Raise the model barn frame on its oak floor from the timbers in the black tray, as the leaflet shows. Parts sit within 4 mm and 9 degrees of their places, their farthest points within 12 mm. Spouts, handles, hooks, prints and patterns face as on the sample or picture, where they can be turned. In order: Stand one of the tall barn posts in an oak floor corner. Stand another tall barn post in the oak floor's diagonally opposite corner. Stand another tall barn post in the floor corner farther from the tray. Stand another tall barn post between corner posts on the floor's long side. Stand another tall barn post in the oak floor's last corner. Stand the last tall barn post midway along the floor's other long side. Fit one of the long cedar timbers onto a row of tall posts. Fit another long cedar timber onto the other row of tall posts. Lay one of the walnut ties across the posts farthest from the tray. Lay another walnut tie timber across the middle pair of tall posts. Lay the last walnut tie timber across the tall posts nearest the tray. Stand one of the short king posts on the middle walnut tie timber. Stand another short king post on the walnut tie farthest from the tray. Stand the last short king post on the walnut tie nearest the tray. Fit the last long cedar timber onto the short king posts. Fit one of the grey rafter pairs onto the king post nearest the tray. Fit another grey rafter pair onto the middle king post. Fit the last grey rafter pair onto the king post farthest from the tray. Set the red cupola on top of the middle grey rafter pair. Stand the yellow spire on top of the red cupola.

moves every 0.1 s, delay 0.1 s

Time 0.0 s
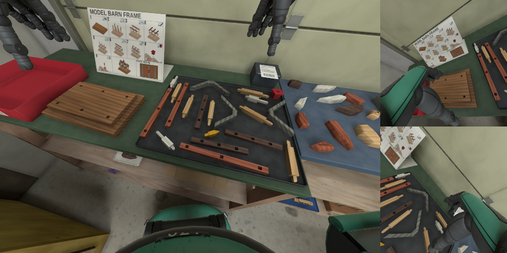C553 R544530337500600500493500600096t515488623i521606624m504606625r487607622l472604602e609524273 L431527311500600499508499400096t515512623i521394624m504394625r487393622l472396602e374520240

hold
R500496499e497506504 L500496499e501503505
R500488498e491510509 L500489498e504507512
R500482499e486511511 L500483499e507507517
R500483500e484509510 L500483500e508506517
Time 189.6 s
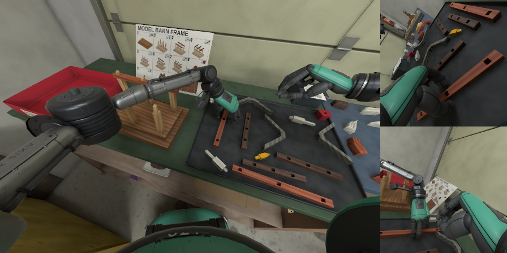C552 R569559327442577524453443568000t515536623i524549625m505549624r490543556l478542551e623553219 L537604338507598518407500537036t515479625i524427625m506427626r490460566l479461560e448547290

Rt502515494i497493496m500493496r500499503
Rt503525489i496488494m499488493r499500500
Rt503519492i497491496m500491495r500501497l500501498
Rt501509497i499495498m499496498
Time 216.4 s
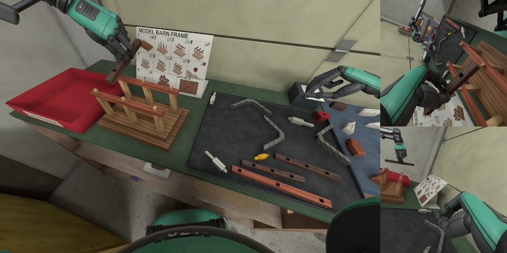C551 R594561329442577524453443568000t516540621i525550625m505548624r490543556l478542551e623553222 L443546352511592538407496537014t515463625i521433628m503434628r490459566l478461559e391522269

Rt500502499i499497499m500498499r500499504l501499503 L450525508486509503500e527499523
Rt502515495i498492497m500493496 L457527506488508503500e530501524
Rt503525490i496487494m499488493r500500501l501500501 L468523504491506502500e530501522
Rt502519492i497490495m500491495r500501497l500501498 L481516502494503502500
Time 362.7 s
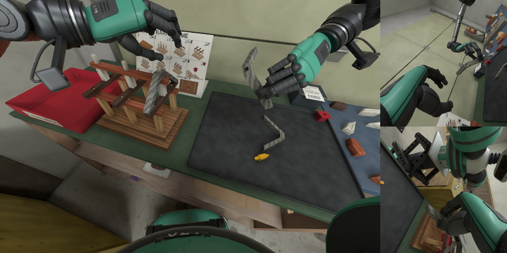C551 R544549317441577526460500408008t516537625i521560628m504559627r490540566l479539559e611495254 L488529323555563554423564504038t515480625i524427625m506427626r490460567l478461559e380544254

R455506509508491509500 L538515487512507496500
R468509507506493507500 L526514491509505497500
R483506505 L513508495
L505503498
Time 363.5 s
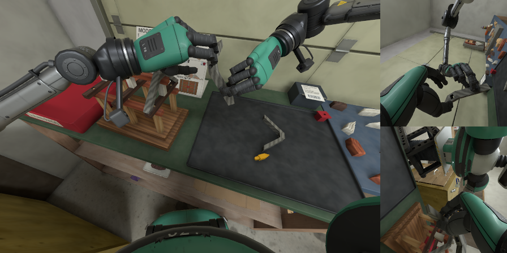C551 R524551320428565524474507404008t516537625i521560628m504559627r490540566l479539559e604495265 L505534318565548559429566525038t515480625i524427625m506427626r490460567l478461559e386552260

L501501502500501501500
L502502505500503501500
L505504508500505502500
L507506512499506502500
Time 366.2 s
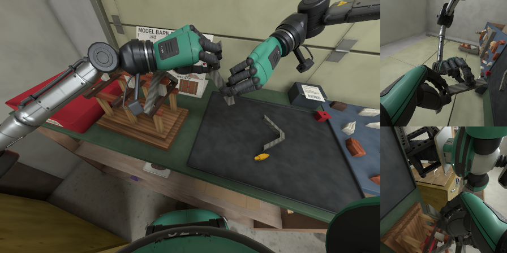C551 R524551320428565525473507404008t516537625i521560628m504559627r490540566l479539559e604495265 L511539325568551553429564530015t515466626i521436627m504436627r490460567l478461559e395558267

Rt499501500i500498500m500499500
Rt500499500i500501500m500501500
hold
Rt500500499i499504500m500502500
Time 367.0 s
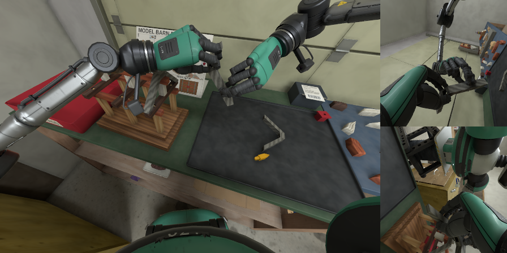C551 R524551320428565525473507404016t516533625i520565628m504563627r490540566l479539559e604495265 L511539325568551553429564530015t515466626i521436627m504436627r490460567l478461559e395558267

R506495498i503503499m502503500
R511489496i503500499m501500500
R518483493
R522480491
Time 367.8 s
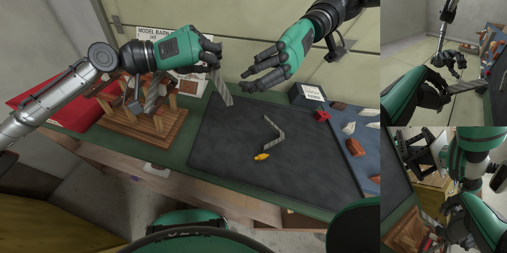C551 R534542317428565525473507404030t515524624i524569625m506569626r490540566l479539559e610496257 L511539325568551553429564530015t515466626i521436627m504436627r490460567l478461559e395558267

hold
R500500500500499500500
R500500500
hold
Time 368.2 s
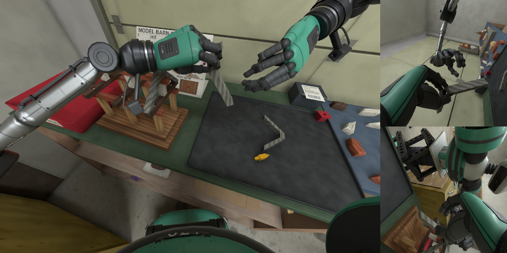C551 R535542317428565524474507404029t515525624i524569625m507569626r490540566l479539559e610496257 L511539325568551553429564530015t515466626i521436627m504436627r490460567l478461559e395558267

L499498500
L495487501499501502500
L490474503498501504500e497480506
L481461506496502507500e496469509
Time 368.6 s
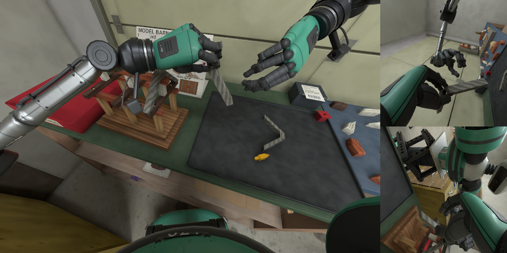C551 R535542317428565524474507404029t515525624i524569625m507569626r490540566l479539559e610496257 L511538325568552552428563530015t515466626i521436627m504436627r490460567l478461559e395557268

L472456509494503511500e498463511
L462461511491504516500e500463511
L454471514489505519500e503464510
L448483516487506521500e505466509
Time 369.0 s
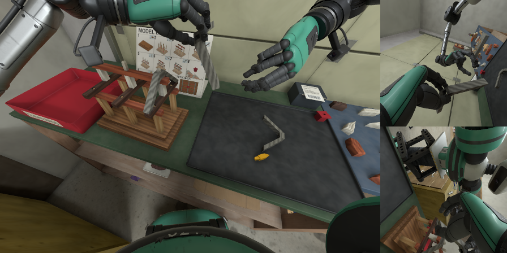C551 R535542317428565524474507404029t515525624i524569625m507569626r490540566l479539559e610496257 L500523328561566545421554528015t515466626i521436627m504436627r490460567l478461559e394543272

L446492517487507522500e508468509
L446497517487506523500e513467512
L447499518487506523500e518467513
L448505518487506523500e521470512
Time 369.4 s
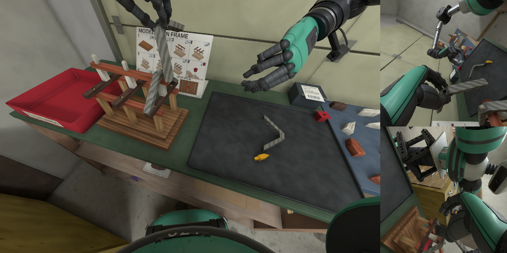C551 R535542317428565524474507404029t515525624i524569625m507569626r490540566l479539559e610496257 L478519335541587527410533528015t515466626i521436627m504436627r490460567l478461559e397530276

L450512517487506522500e523475511
L455526514489505520500e518484510
L463537512491504517500
L474538509494503512500
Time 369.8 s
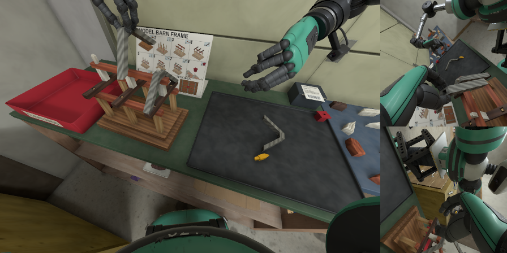C551 R535542317428565524474507404029t515525624i524569625m507569626r490540566l479539559e610496257 L456524340515599508406512532015t515466626i521436627m504436627r490460567l478461559e405520280

L484531506496502507500
L493518503498501504500
hold
hold
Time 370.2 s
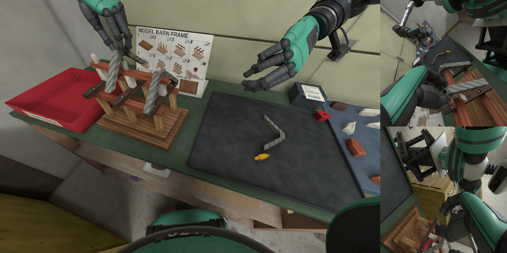C551 R535542317428565524474507404029t515525624i524569625m507569626r490540566l479539559e610496257 L448536343504600501406503535015t515466626i521436627m504436627r490460567l478461559e407522281

hold
hold
L500501499
L500502499
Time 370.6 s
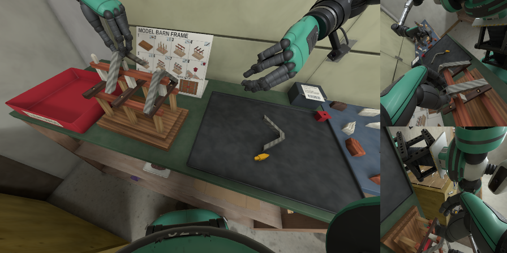C551 R535542317428565524474507404029t515525624i524569625m507569626r490540566l479539559e610496257 L448537343503600501406502535015t515466626i521436627m504436627r490460567l478461559e407522282

L500503499
L501504500501501501500
L501505500
L501505500
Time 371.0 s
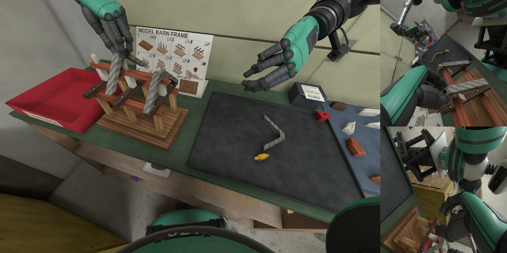C551 R535542317428565524474507404029t515525624i524569625m507569626r490540566l479539559e610496257 L448538343503600502406502535015t515466626i521436627m504436627r490460567l478461559e406523281

L500505500
L500504500
L500503499
L500502499
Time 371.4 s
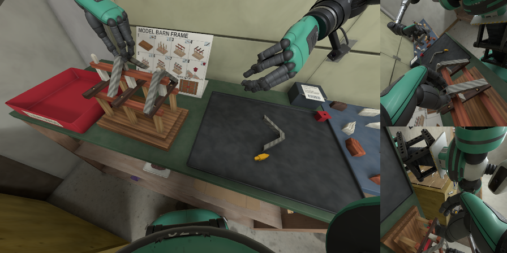C551 R535542317428565524474507404029t515525624i524569625m507569626r490540566l479539559e610496257 L448540343502600502407501535015t515466626i521436627m504436627r490460567l478461559e406524281

hold
L500501500
hold
hold
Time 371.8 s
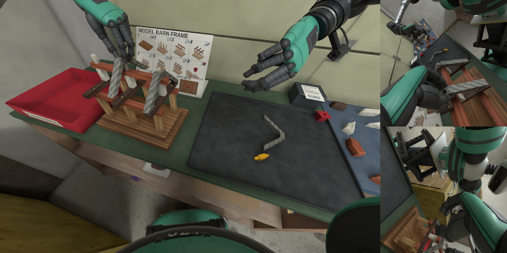C551 R535542317428565524474507404029t515525624i524569625m507569626r490540566l479539559e610496257 L448541343502600502407501535015t515466626i521436627m504436627r490460567l478461559e405525281

hold
L500501500
L500503500
L500505500499500500500
L499506500
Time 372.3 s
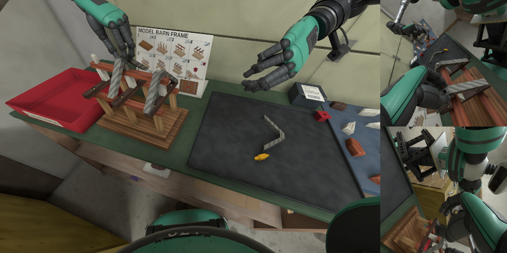C551 R535542317428565524474507404029t515525624i524569625m507569626r490540566l479539559e610496257 L448541343502600502407501535015t515466626i521436627m504436627r490460567l478461559e405525281

L499506500
L499507500
L499507500500499499500
L499507500
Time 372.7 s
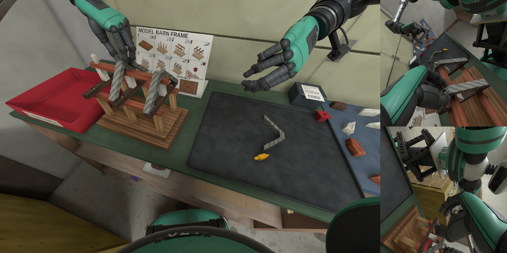C551 R535542317428565524474507404029t515525624i524569625m507569626r490540566l479539559e610496257 L448543343502600501407502535015t515466626i521436627m504436627r490460567l478461559e405526281

L499507500
L500507501499500500500
L500507501
L500507500
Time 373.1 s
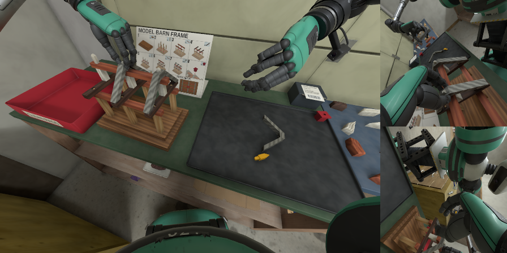C551 R535542317428565524474507404029t515525624i524569625m507569626r490540566l479539559e610496257 L448546343503600501406503535015t515466626i521436627m504436627r490460567l478461559e404527281

L499506500
L499506500
hold
hold
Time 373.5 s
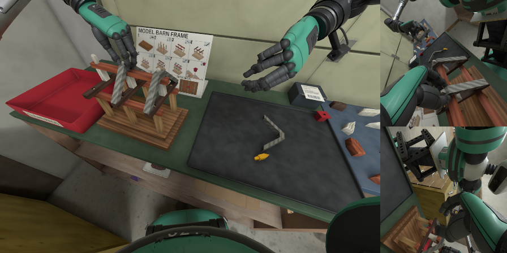C551 R535542317428565524474507404029t515525624i524569625m507569626r490540566l479539559e610496257 L448547343503600501406503535014t514465626i521436627m504436627r490460567l478461559e404528281

L500500501500500500500
hold
hold
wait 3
Lt499495499i500508498m500507498
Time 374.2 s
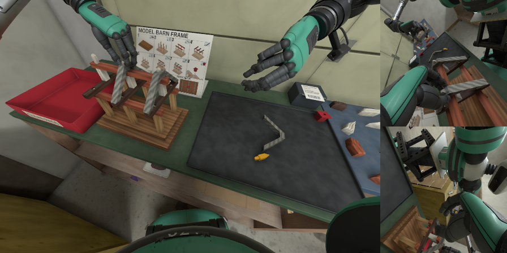C551 R535542317428565524474507404029t515525624i524569625m507569626r490540566l479539559e610496257 L448547343503600501406503535015t514465626i521436627m504435627r490460567l478461559e404528281

Lt499498499i500503499m500503499
L499501500t500500499i500499500m500499500
L499501500t500500499m500498500
Lt500501500i499498500m500497500
Lt500502500i499498500m500498500
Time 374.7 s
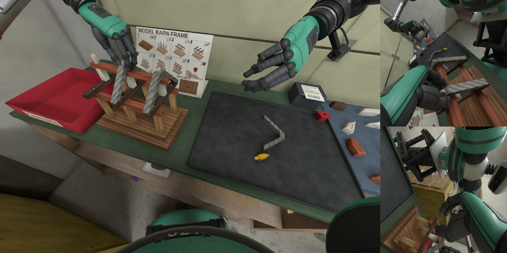C551 R535542317428565524474507404029t515525624i524569625m507569626r490540566l479539559e610496257 L448547343503600501406503535018t514468625i521434627m503434628r490460567l478461559e404528281

Lt501505500i500495499m500496499
Lt501510499i501492499m501493499
Lt501511499i502492499m502492498
Lt501507499i502497499m502496498
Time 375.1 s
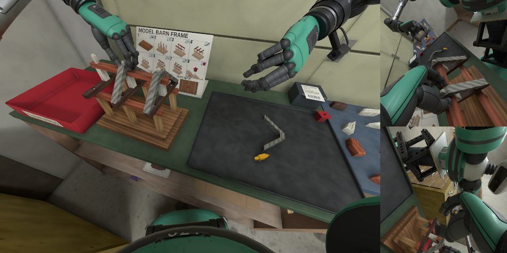C551 R535542317428565524474507404029t515525624i524569625m507569626r490540566l479539559e610496257 L448547343503600501406503535031t514474625i521428626m504428627r490460567l478461559e404528281

Li502501500m502501499
hold
Li501501500
hold
